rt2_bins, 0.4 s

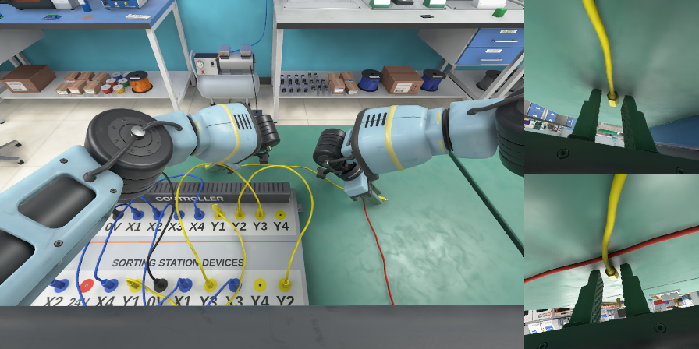R 489 -306 866, -16 -71 -68, 97 -22 0, 21. L 601 147 866, 12 72 -68, -99 16 -1, 24. Base. Head 0 51. Camera 160 0 1365, 63 0 -78, 0 -100 0

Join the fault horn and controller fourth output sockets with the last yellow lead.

0 128 128 128 128 128 130 254 128 128 128 128 128 128 255 128 128 128 128 128
